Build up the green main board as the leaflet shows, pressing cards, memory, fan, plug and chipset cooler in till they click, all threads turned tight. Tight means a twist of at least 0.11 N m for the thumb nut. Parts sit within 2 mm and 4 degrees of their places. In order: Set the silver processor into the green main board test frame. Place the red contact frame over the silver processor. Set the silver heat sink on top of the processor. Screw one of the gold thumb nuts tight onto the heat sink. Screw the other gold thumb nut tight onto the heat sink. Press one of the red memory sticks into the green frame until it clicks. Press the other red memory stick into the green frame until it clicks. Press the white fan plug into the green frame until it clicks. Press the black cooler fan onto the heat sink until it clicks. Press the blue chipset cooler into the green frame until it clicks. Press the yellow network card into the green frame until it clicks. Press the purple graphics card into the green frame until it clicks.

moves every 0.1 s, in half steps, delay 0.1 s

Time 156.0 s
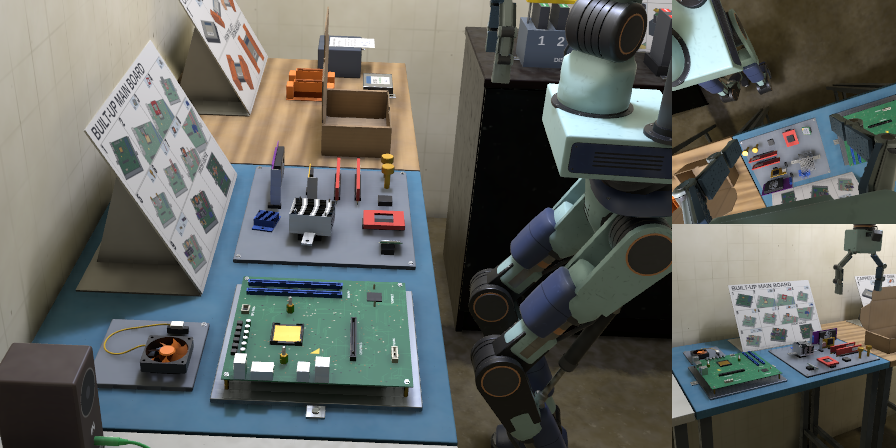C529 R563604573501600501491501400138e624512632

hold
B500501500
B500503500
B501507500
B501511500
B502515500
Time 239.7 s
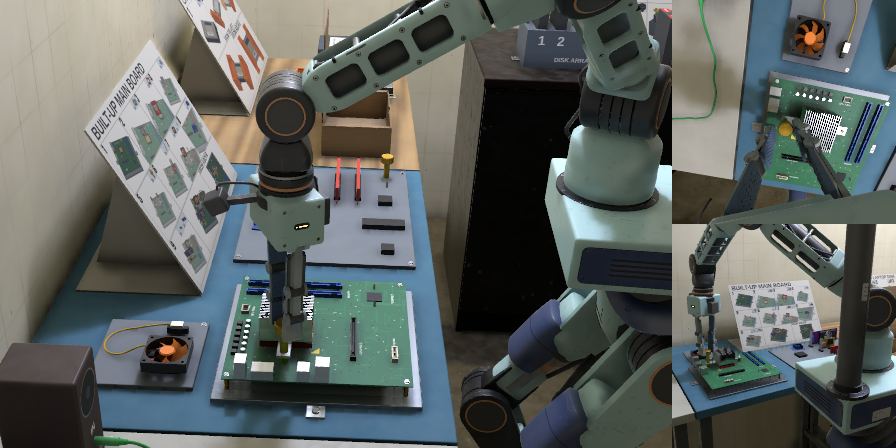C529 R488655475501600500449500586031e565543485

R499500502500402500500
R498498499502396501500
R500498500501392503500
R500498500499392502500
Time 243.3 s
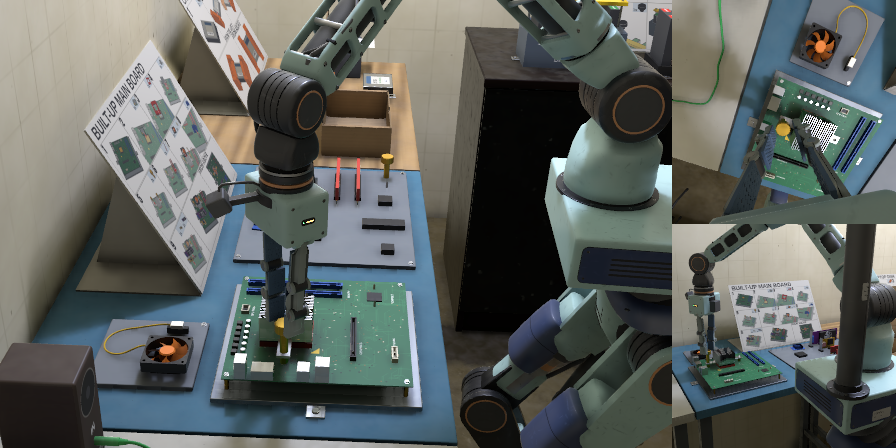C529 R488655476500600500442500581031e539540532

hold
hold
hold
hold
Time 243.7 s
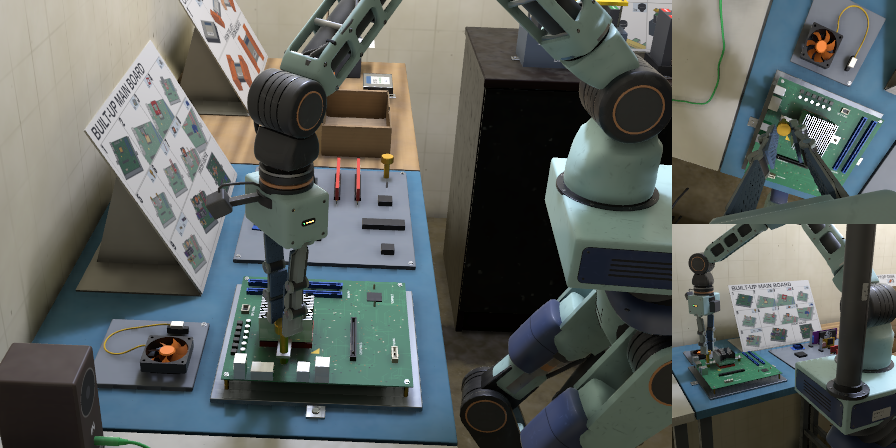C529 R488655475500600500442500581022e539540532

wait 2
R499500502500528500500
R499500502500560500500
R499500502500584500500
R499500502498598499500
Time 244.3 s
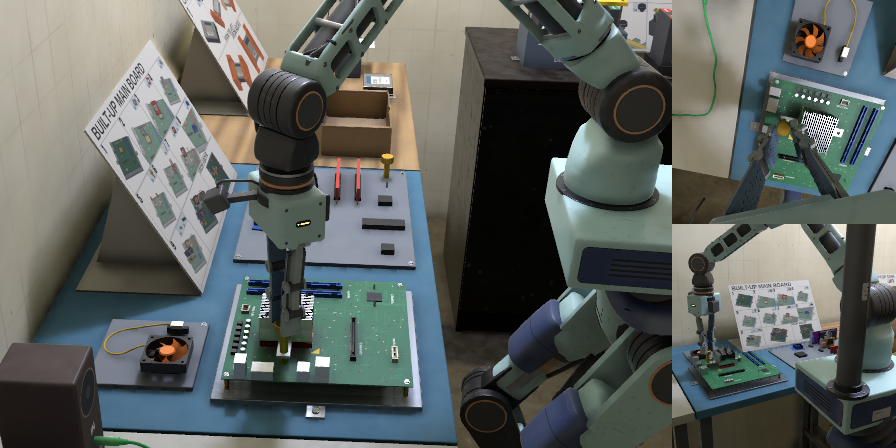C529 R488655475500600500468500595022e541539529

R499500502498606499500
R499500502500610500500
R499500502500608500500
R499500502500606500500
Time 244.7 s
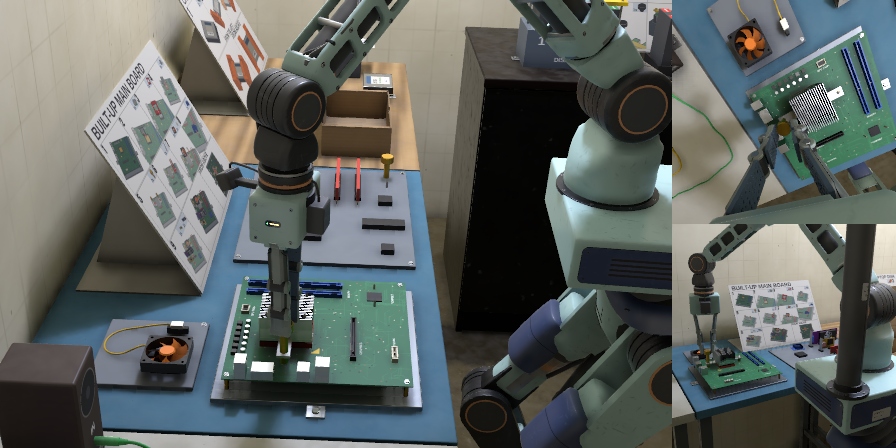C529 R488655475501600500543500590022e544537524

R499500502500608500500e520492466
R499500502500608500500
R501500503500608500500
R501500503501608498500
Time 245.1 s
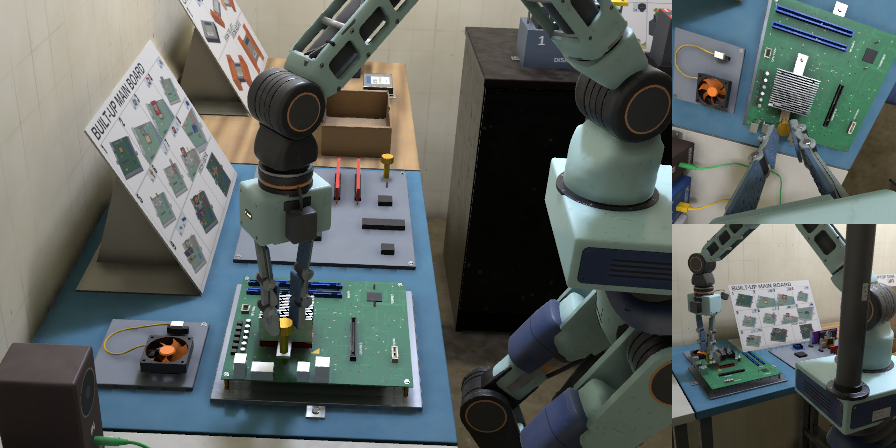C529 R487655475500600499595500532022e548536518

R502500501501608498500
R502500501501608498500
R502500501501608498500
R502500501499606497500
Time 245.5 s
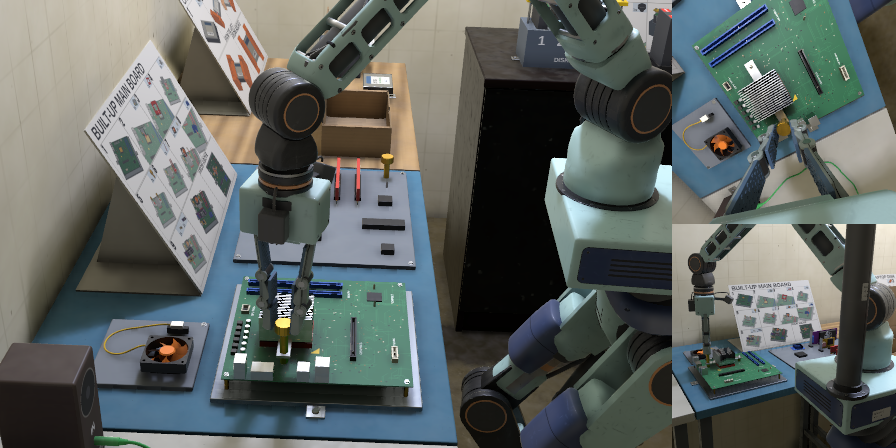C529 R487655475500600500593500463022e550535513

R504500500499606497500
R504500500499608497500
R504502500499608497500e518504466
R505502499499608497500
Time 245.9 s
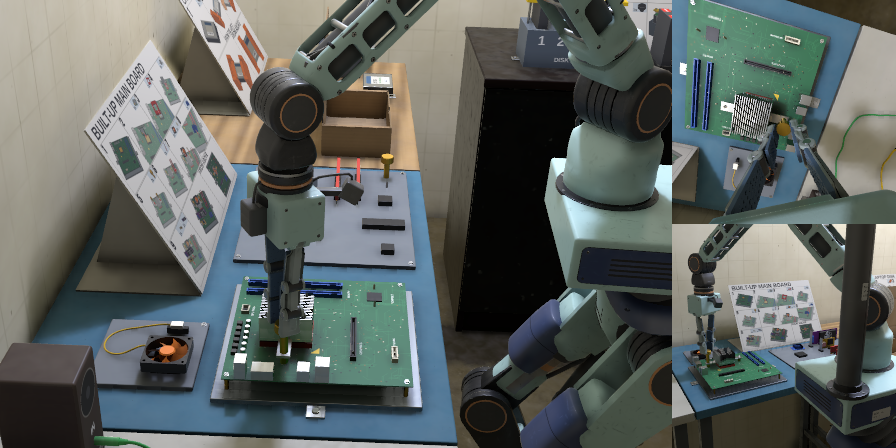C529 R487655476500600500528500404022e554535506

R505502499499606497500
R505502499499606497500
R505502496499606497500
R505502496499606497500
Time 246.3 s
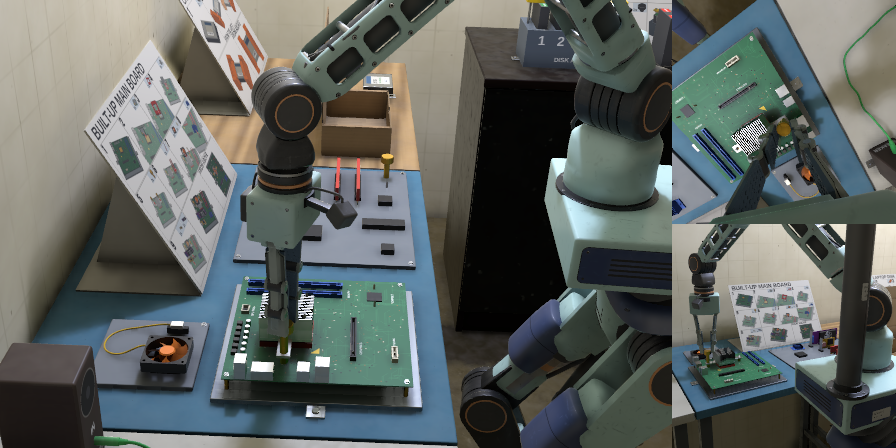C529 R487655476500600500460500409022e557536501

R505502496499606497500
R505502496499606497500
R505502496499606497500
R506504494499606497500
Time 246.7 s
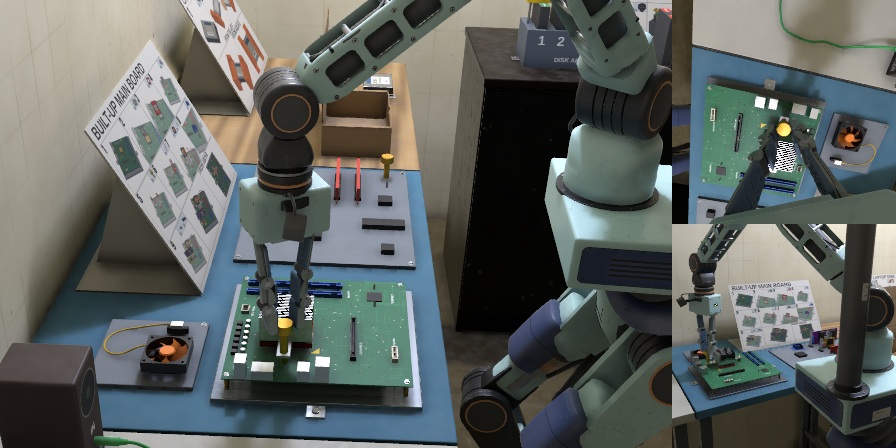C529 R487655476500600500403500475022e560538494

R504504493499606497500e517518464
R504504493499606497500
R504504493499606497500
R503504495499604497500
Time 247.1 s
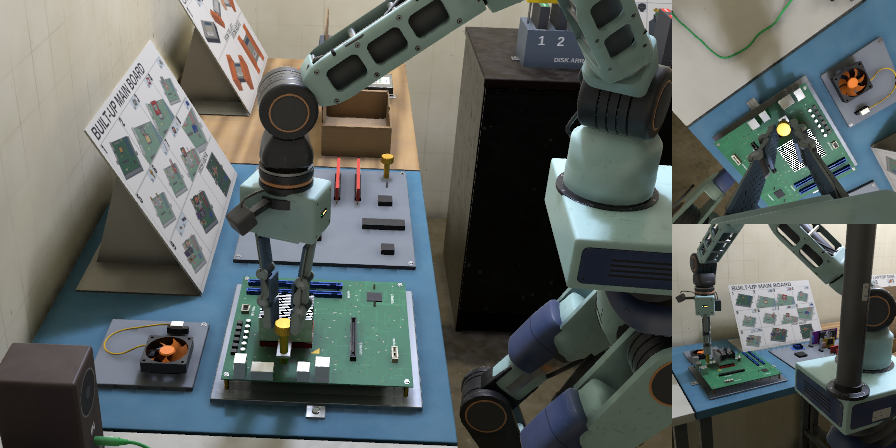C529 R487655476500600500410500543022e563541489

R503504495499588497500
R503504495499568497510
R503504495499540497508
R503504495499514497500
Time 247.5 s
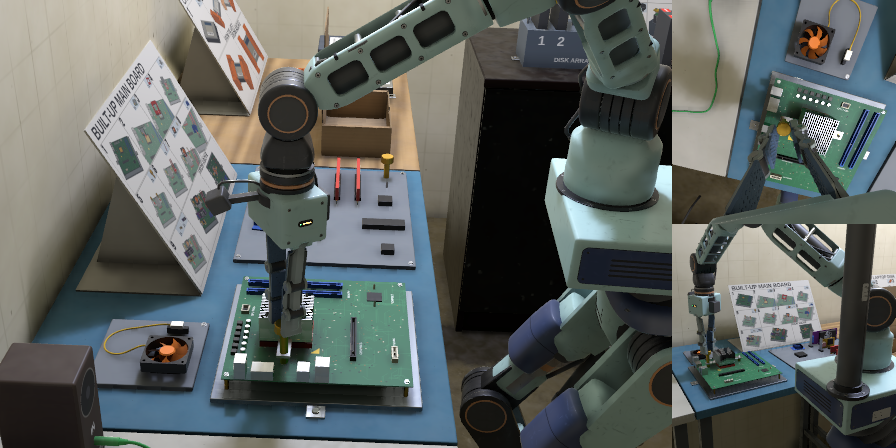C529 R487655476499600500456500590023e566544484

hold
R500500500500494500500
R500500500500472500500
R500500500500444500500
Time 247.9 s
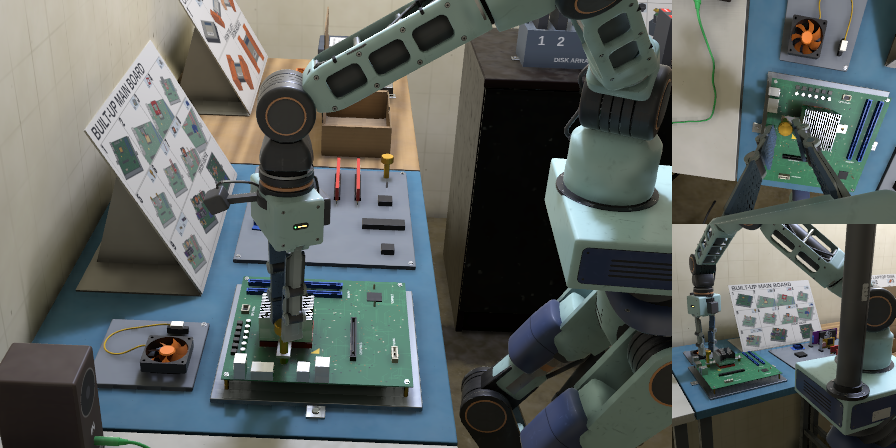C529 R488656476500600500458500591031e565544484

R500500500499418502500
R500500500499402502500
R499498502499396502500
R498498499499394502500
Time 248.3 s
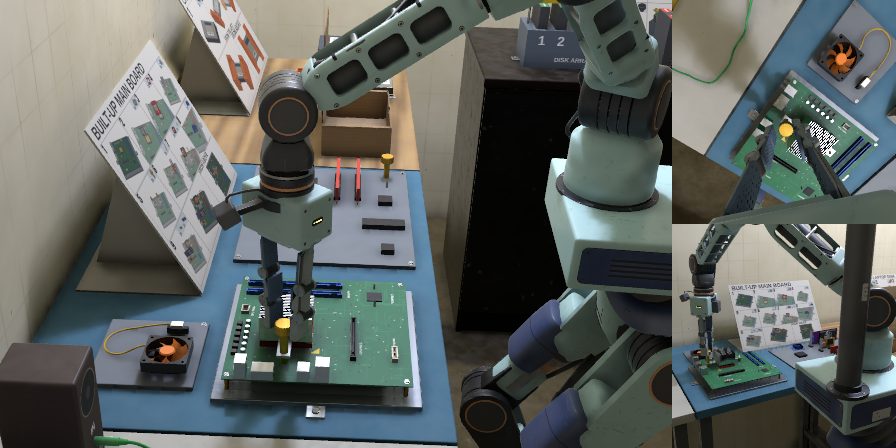C529 R488656476500600500412500548031e562541490

R500498500500394500500e488490523
R500500500502392501500
R500500500501392503500
R499498502499394502500
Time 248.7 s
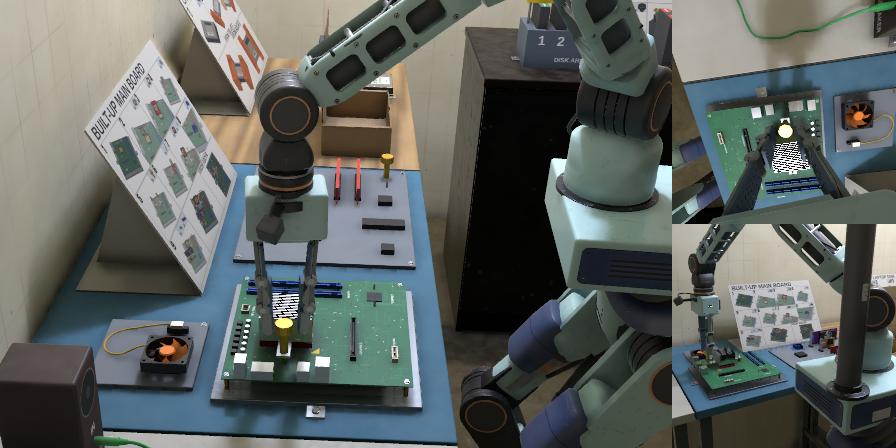C529 R488655476500600500402500480031e560539494

R499498502500394500500
R498500499500394500500
R500500500500394500500
R500500500500392500500
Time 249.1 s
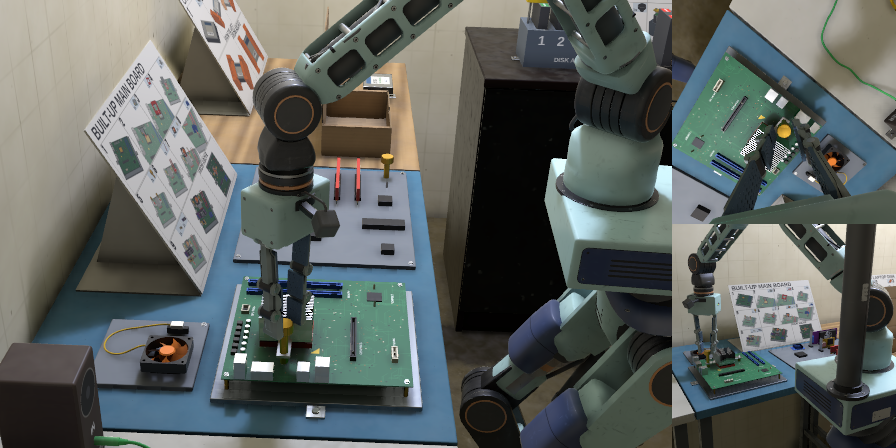C529 R487655476500600500454500411031e556537502

R500500500499392502500
R500500500499394502500
R501498503502392501500
R499500502502394501500
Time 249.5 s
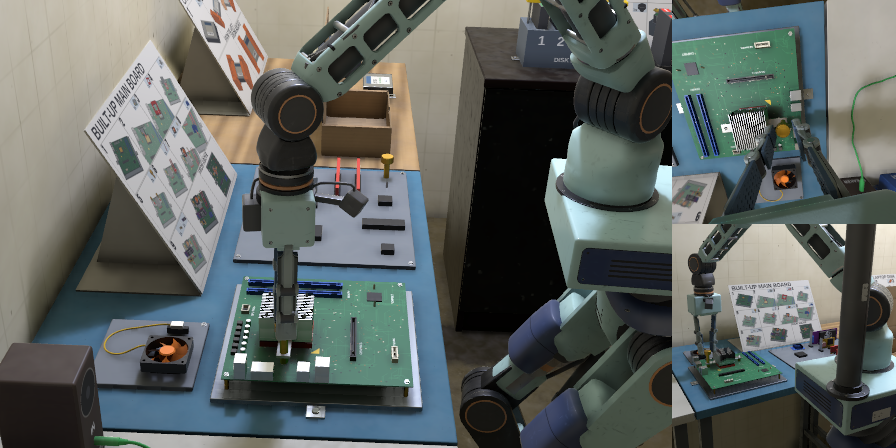C529 R488655476500600500533500405031e553535508

R500500500500394500500
R500500500500394500500
R500500500500394500500
R500500500500394500500
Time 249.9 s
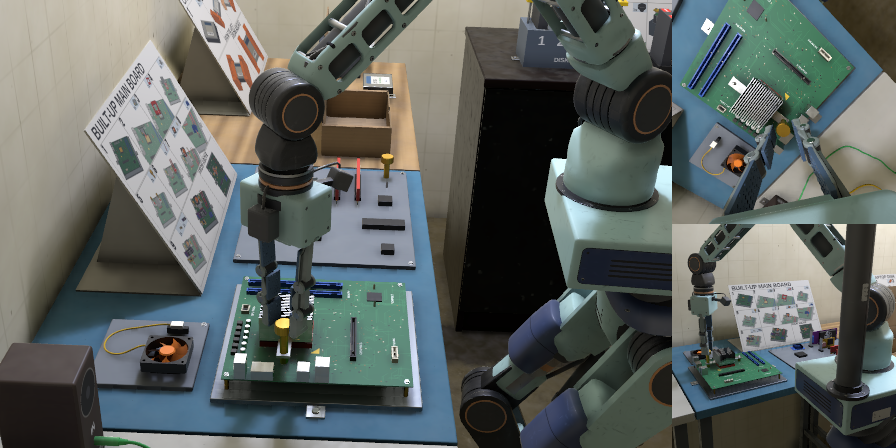C529 R488655476500600500590500457031e550536514

R499500502500392500500e488500521
R499500502499392502500
R500500500501392503500
R500500500502394501500
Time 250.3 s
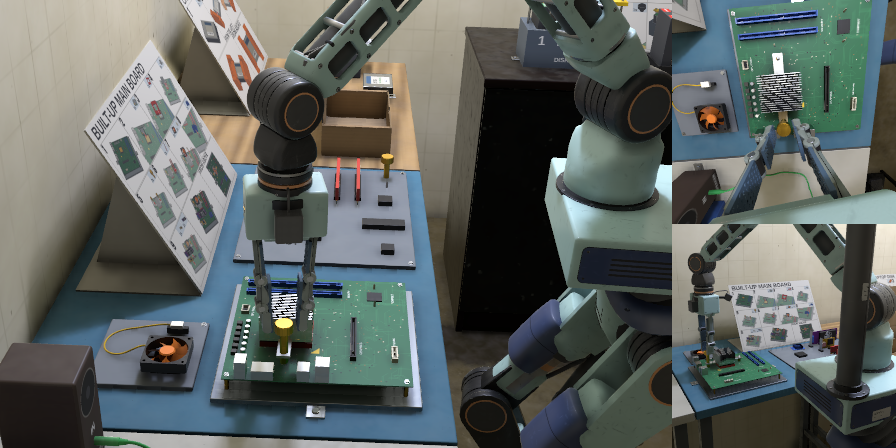C529 R487655476500600500594500535031e547536519

R500500500500394500500
R499500502500394500500
R501500503500394500500
R500500500502392501500
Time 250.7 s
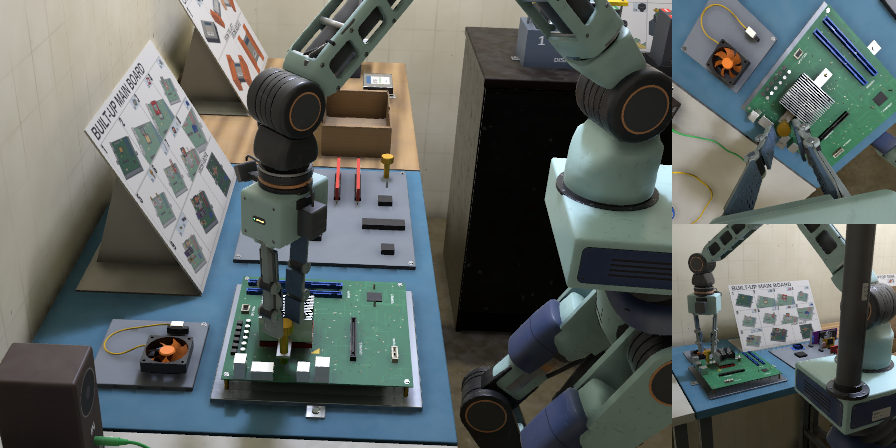C529 R487655476500600500549500587031e544537524

R500500500502394501500
R500500500500396500500
R499500502500410500500
R499500502500430500500
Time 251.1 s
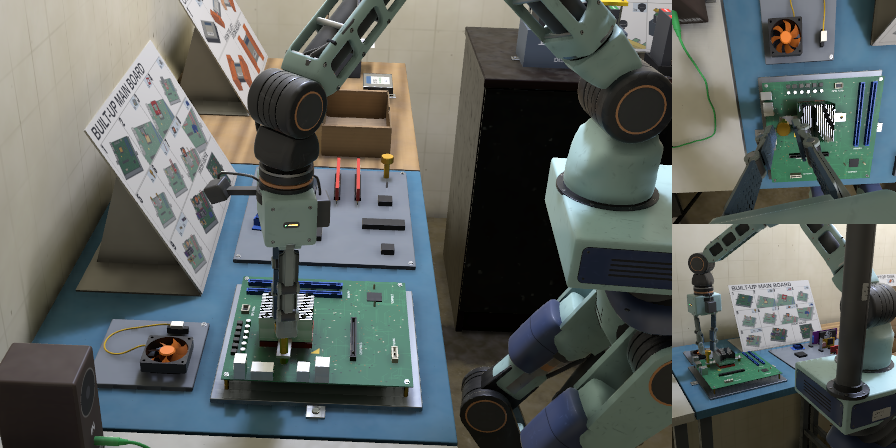C529 R488655476500600500473500596031e540539529

R501500498500460500500
R501502498500486500500
R500500500
R500500500500500500488
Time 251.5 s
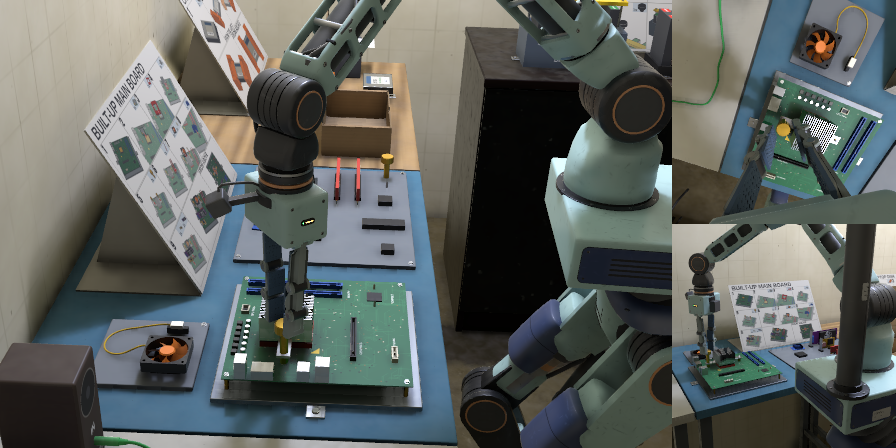C529 R487655476500600500442500581031e539540532

hold
hold
R499500502500502500500
hold
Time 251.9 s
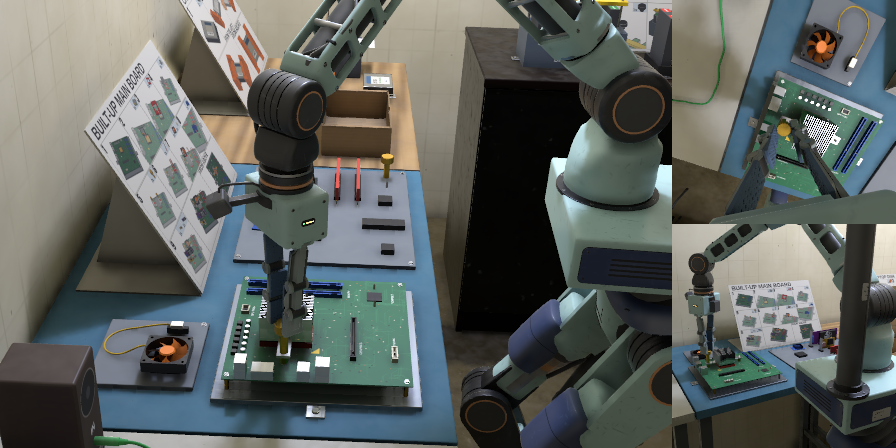C529 R488655475500600500442500581023e539541532

R499500502500500500495
hold
hold
R499500502500528500500
R499500502500558500500
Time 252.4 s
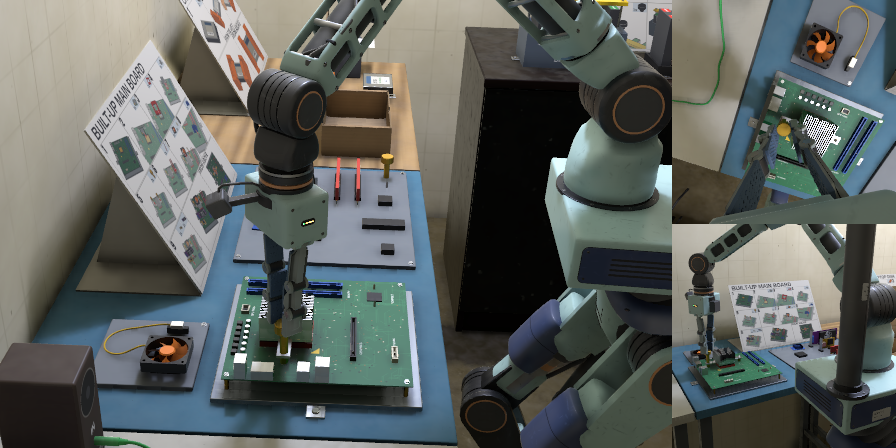C529 R488655475500600500448500586022e539540531

R499500502500582500500
R499500502498598499500
R499500502498604499500
R500500500500606500500
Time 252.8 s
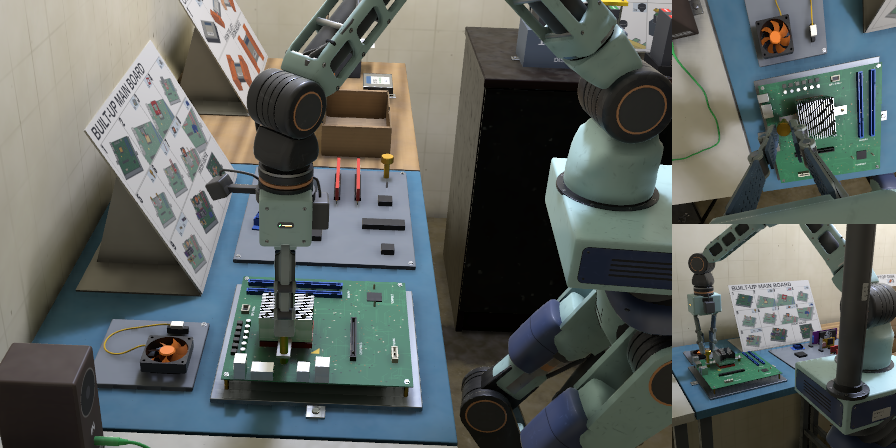C529 R488655475501600500514500599022e542538527

R500500500500606500500e522490467
R500500500500606500500
R500500500500604500500
R502498501500604500500
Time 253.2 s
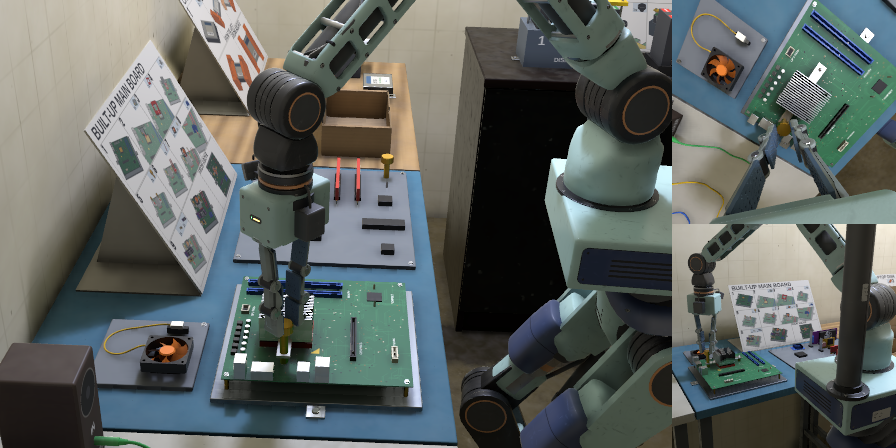C529 R487655475500600500580500560022e546536520

R502498501500604500500
R502498501500604500500
R502498501500606500500
R502498501499602497500
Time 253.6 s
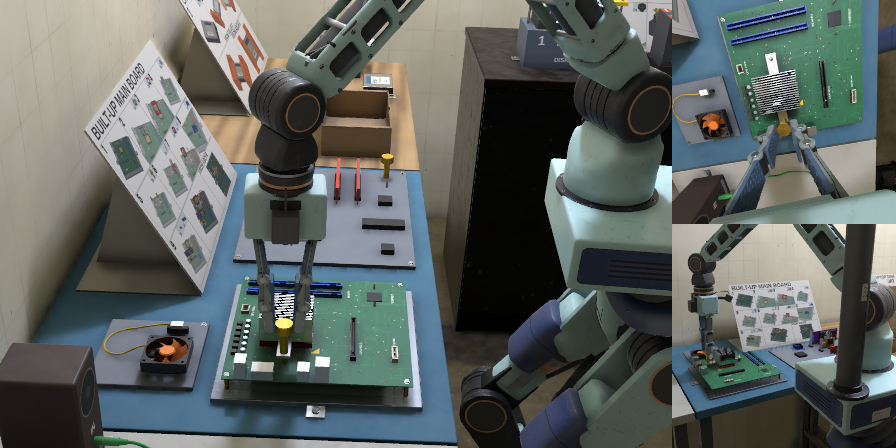C529 R487655476500600500599500486022e549535515

R502498501499590497500
R503498499501576498500
R503498499501570498500
R503498499499568497500
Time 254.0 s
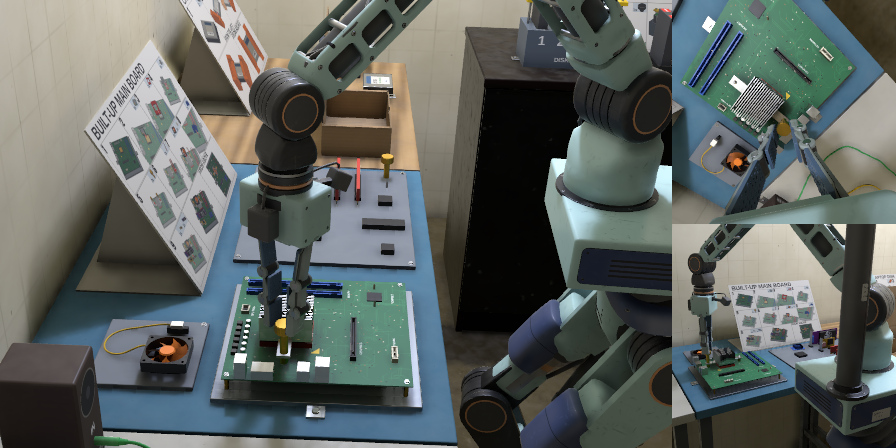C529 R487655476500600500573500432022e552535511

R503498499498570499500e513500478
R503500499498570499500
R503500499501568498500
R503500499499568497500
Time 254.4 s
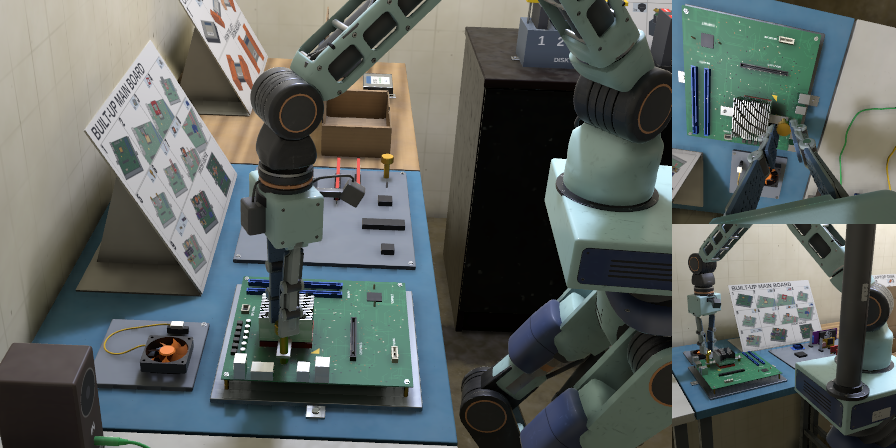C529 R487655476500600500529500404022e554536506

R504500498498568499500
R504500498500568500500
R504500498499570497500
R504500498499570497500
